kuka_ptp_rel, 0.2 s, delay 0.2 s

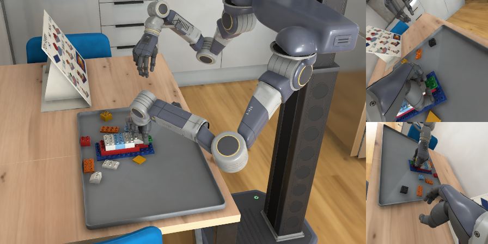R joints 75 47 -53 109 76 -101 -34, 404 -290 142, 0 0 -100, 63 77 0, 36, tips 15 21 124, 23 73 126, 6 72 126, -10 40 66, -21 39 60. L joints 29 59 -78 80 83 -68 -46, 475 7 32, 0 0 -100, -2 100 0, 11, tips 18 -29 106, 18 -65 107, 6 -45 62, -10 -43 56, -22 -42 51. Torso joints 499. Base. Camera 663 1242 907, -21 -81 -54, -97 24 2

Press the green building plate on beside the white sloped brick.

R: PTP_REL {A1 1.14, A2 -0.49, A3 -0.28, A4 1.18, A5 -0.22, A6 -0.10, A7 0.75}
R: GRIP(36.3)
L: PTP_REL {A1 -0.76, A2 0.76, A3 0.54, A4 0.31, A5 0.15, A6 -0.39, A7 1.16}
L: GRIP(24.9)
L: SET_thumb({thumb_x -2.0, thumb_y 8.4, thumb_z 1.0})
L: SET_index({index_x -1.9, index_y -9.7, index_z 1.1})
L: SET_middle({middle_x 0.0, middle_y 1.0, middle_z 4.6})
L: SET_ring({ring_x 0.2, ring_y 1.8, ring_z 2.9})
L: SET_little({little_x -0.5, little_y 1.5, little_z 2.6})
SET_torso({t1 -0.9})
